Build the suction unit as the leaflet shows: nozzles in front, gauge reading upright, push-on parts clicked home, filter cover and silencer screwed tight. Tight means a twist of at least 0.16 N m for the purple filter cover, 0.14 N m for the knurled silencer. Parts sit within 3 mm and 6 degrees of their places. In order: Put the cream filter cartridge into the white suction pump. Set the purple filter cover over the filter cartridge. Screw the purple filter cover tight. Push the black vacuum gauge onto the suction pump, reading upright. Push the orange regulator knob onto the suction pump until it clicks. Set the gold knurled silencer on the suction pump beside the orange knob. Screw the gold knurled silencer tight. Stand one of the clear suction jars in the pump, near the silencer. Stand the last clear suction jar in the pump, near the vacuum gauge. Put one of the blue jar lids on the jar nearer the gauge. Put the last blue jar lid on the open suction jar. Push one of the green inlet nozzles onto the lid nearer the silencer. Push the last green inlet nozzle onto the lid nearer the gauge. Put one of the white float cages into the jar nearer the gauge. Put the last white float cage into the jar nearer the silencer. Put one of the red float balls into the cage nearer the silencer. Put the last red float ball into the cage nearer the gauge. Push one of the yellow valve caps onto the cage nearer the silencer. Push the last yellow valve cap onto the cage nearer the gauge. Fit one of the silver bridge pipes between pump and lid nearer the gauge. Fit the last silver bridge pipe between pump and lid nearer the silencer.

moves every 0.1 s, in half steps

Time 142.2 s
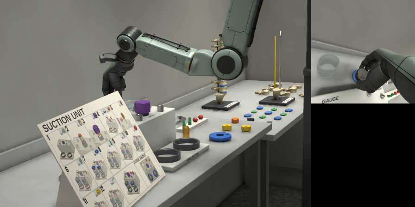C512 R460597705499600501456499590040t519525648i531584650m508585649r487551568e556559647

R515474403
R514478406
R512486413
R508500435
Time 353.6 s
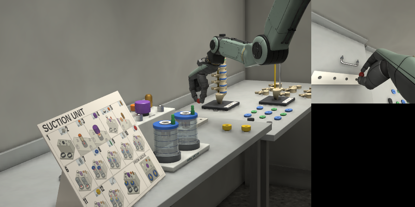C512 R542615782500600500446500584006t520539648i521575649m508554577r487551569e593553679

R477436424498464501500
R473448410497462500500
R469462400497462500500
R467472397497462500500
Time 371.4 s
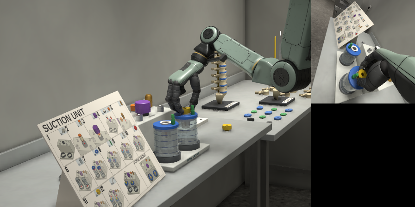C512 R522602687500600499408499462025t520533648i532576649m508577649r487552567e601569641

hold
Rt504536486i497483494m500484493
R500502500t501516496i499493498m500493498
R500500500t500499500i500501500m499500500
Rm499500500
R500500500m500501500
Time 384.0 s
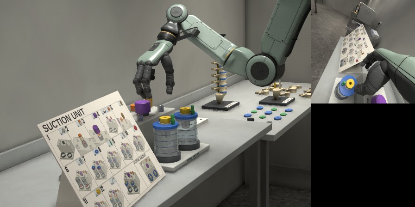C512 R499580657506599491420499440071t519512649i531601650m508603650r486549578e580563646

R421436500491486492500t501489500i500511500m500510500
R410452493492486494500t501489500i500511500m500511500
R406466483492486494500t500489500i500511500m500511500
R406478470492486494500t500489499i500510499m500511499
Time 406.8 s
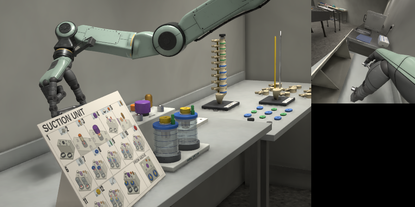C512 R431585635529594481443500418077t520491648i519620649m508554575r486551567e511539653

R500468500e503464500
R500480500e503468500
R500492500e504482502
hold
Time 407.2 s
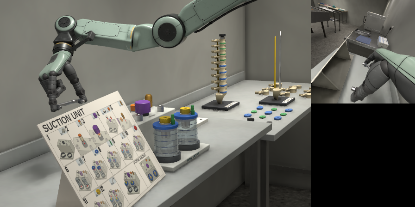C512 R431581635529594481443501418077t520491648i519620649m508554575r486551567e511532653

hold
hold
hold
R501486510500510503500
R499476527500520503500
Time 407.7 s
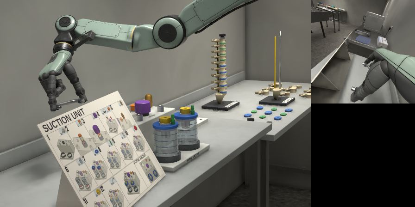C512 R430580636527594480440500420077t520491648i519620649m508554575r486551567e512534654

R499488554500528500500
R497506576499534498500
R497524589499536498500
R497534595500536500500
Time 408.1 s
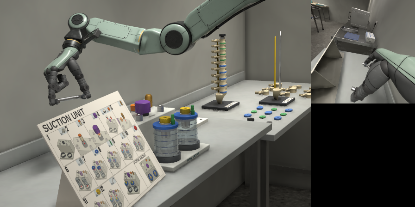C512 R430581651522594473423500437077t520491648i519620649m508554575r486551567e518539660

R501544594500536500500
R503546592501536502500
R506548590501536502500
R510550589501536502500
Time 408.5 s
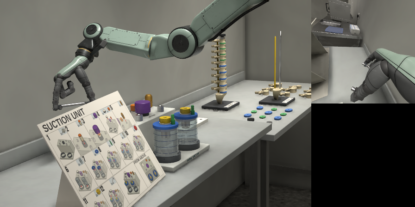C512 R430591671514594468408500460077t520491648i519620649m508554575r486552567e524543668

R514550590501536502500
R517550588500536500500
R522550587502538499500
R526552586503538500500
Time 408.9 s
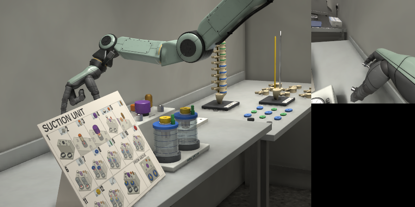C512 R433602691505593465401500488077t520491648i519620649m508554575r486552567e532548673

R530552585501536502500
R536552582501536502500
R538550581503536500500
R539552580502536499500
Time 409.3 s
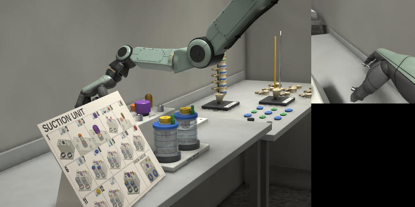C512 R439613707495594465401500512077t520491648i519620649m508554575r486551567e541553676

R539554577500536500500
R542556574503538500500
R541556570503538500500
R538556560502536499500
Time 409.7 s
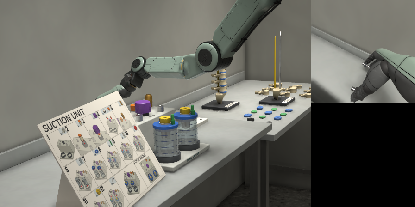C512 R448626727485593468410500543077t520491648i519620649m508554575r486552567e547557678

R526548543502528499500
R515540524503522500500
R506522510
hold
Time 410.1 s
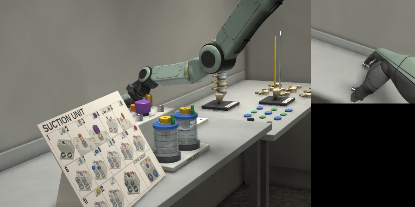C512 R452634733480594471418500557077t520491648i519620649m508554575r486551567e550558678

R499498498
R500500497500500500500
R500502500
R499510498
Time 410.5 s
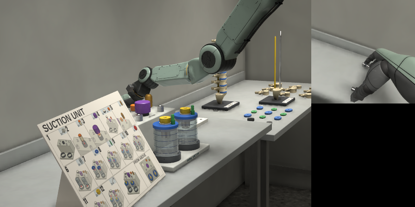C512 R452635733480594472418500557077t520491648i519620649m508554575r486551567e550558678

R499516496
R500518497
R500514500
R500506500
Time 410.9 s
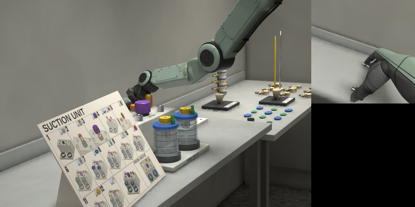C512 R452638733480594472418500557077t520491648i519620649m508554575r486552567e549557679

Ri501481503
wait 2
Rt500511502i500490502
Rt500499500i499500500
hold
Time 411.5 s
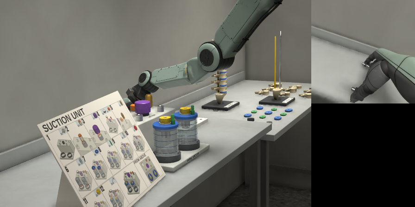C512 R452638733480594472418500557080t520489648i519621649m508554575r486551567e548557679

Ri500501500
Rt500501500
Rt500499500i501501500
Rt500496499i501504499m500500501r500500501
Rt500497499m500499506r500498506
Rm500498509r501497508
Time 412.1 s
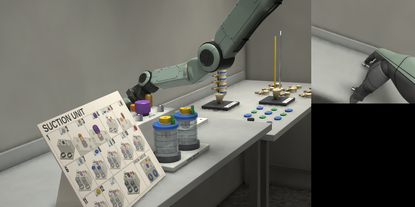C512 R452638733480594472418500557085t520485647i520626648m508553577r486551569e549557679

Rt500501500i500499500m500498509r501497508
R500488500m500500507r501499506
R500468500m500501505r500500504
R501446502494500502500
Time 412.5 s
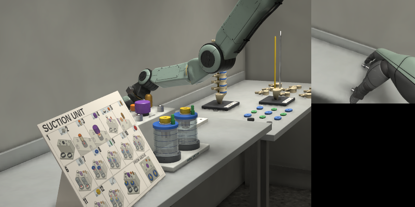C512 R452635733480594472418499557083t520486647i520625648m508552588r487548578e550558677

R503424503482500513500
R504406507472500519500r500500501
R508400509467500520500
R509410513467500523500
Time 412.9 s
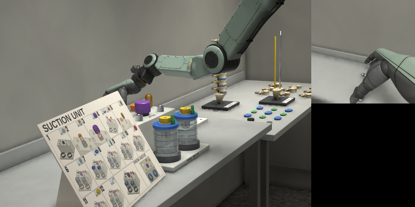C512 R453616733469584456418500558083t520486647i520625648m508553589r487548580e553559680

R513436518467500523500
R511462519473500518500
R506484510487500509500
hold
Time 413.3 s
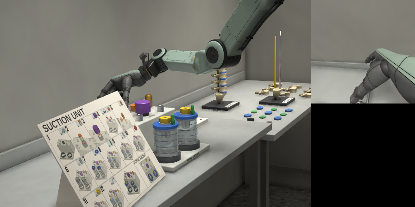C512 R454605736459571442419500558083t520486647i520625648m508553589r487548580e555556686

hold
R499500498
hold
hold
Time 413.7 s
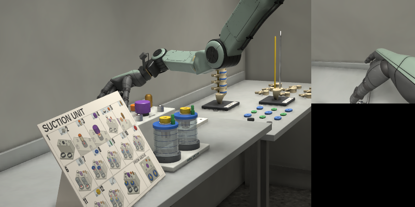C512 R454605736459571442418500558083t520486647i520625648m508553589r487548580e555556686

hold
R500506500
R500518500e500516503
R500532500e500534503
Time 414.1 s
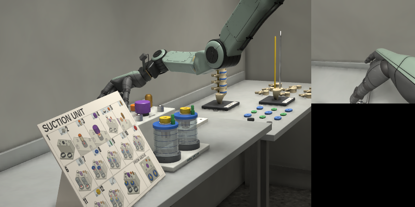C512 R454607736459571442418500558083t520486647i520625648m508553589r487548580e555557686

R500546500e500540503
R500548500e500538503
R500544500e500538503
R500540500e498538501
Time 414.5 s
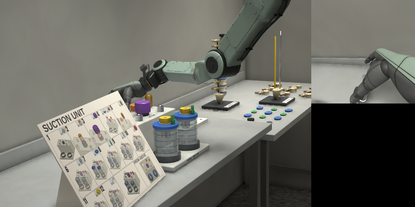C512 R454618736459571442418500558083t520486647i520625648m508553589r487548580e555565687

R500536500e500538500
R502534499e500538500
R502534499e500538500
R500536500e500538500
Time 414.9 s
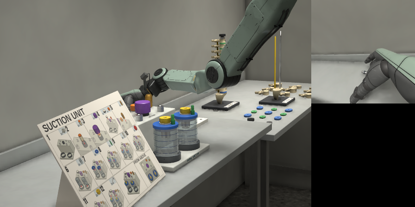C512 R454625736459571442418500558083t520486647i520625648m508553589r487548580e555574686

R500532500e500538500
R500520500e502536499
R500508500e500520500
hold
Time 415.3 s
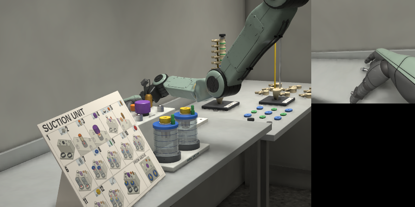C512 R454631736459571442418500558083t520486647i520625648m508553589r487548580e555581686

hold
hold
hold
hold
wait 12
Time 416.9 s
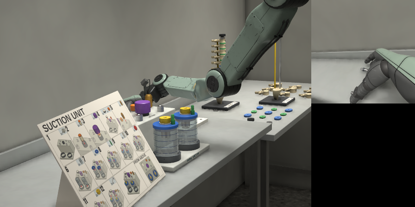C512 R454631736459571442418500558083t520486647i520625648m508553589r487548580e555581686

R500512497498500501500
R499526496
R500532497
R500532500
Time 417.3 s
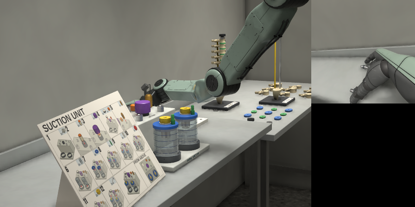C512 R454636735459570442418500558083t520486647i520625648m508553589r487548580e555580687

R500528500
R500518500
R500508500
hold
Rt499501500i499500500
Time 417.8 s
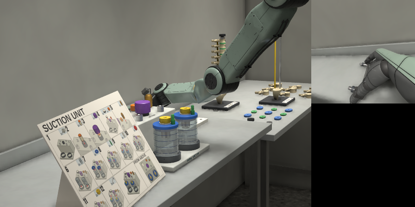C512 R454639736459570442418500558084t520486647i520625648m508553589r487548580e554579688

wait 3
Rt498501501
hold
Rt498502500i498500500
Ri498498500
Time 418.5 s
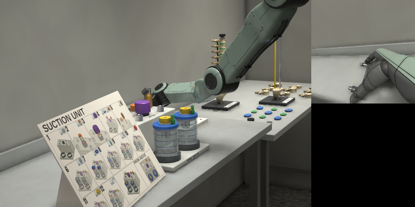C512 R454639736459570442418500558083t520486647i520625648m508553589r487548580e554579688

Rt498501499i499497500
Rt498499499i499497500
Rt498496498i499496501
Ri499494502
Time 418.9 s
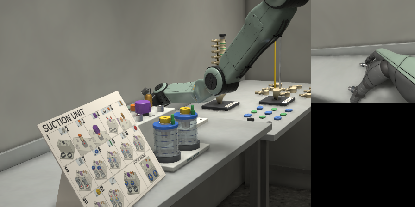C512 R454639736458570442419500558083t519486646i520624648m508553589r487548580e554579688

Ri499492502
Ri499491502
Rt500499500i499491502
Rt500501501i499492502
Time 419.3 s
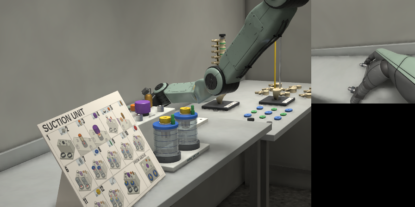C512 R454639736458570442419499558083t518483645i520619650m508553589r487548580e554579688

Rt501503502i499492502
Rt501503502
Rt501503502i499493502
Rt501504502i499493502
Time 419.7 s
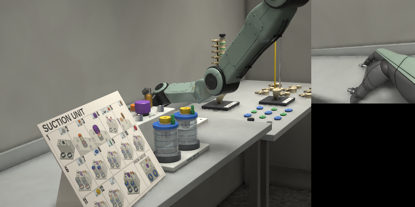C512 R454639736458570442419499558079t520487647i520616651m508553589r487548580e554579688

Rt500507501i499495500
Ri499502499
Rt499505501
Rt498509503i500494502m500500497r500500497
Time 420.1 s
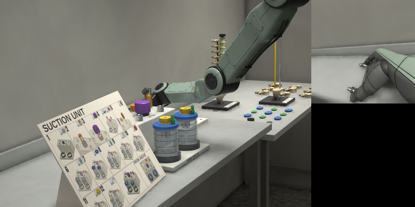C512 R454639736458570442418500558076t521490648i520617650m508553589r487548580e554579688

Rt498514504i500486503m500500496r500500496
hold
Rt498514503i500486502m500500496r500500496
Rt498515503m500500496
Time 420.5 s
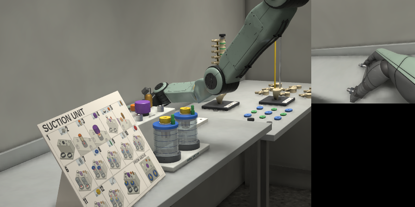C512 R454639736458570442419500558074t521490648i521613652m508553584r487548574e554578688

Ri500489501m500500496r500500497
Rt498517503m500500496r500501497
hold
R499492496505500496500m500500497r500501497
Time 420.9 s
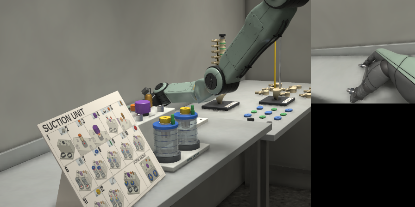C512 R454639736458570442419500558074t521490648i521613652m508553579r487549571e554579688

R499470496511498491500m500501497r500501497
R498448494516498489500
R500436494520500486500
R502432493520500486500t501518504m500500499r500502499
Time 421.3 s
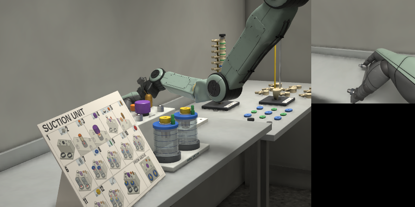C512 R454629735465580451418500558075t519489648i520612652m508554576r487550568e555583682

R499422490521498485500
R501414486526496481500
R503408479527496479500
R508406472527498479500
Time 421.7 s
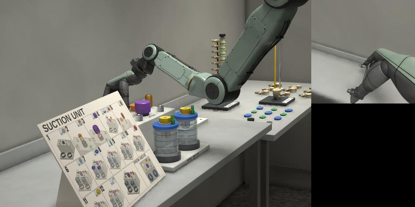C512 R456609732478593469418499557075t519489648i520612652m508554576r487552567e553585678

R513408463529498478500
R516414454529496478500
R520422446527496479500
R525430437527496479500
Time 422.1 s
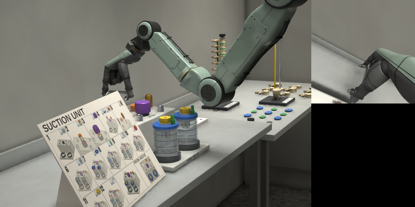C512 R460593724491599488417499556075t519489648i520612652m508554576r487552567e548585672

R531442426529496478500
R535456420529496478500
R538470415529498478500
R540482411529498475500
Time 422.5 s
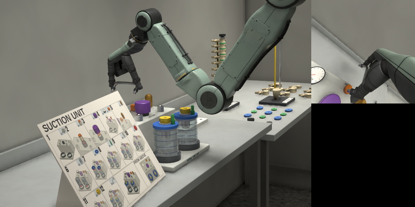C512 R470582706507599514416499555075t520489648i520612652m508554576r487552567e545588661

R538492409529496475500
R540498408529496478500t502518504i499491501
R541500407529498478500
R541502410529498478500
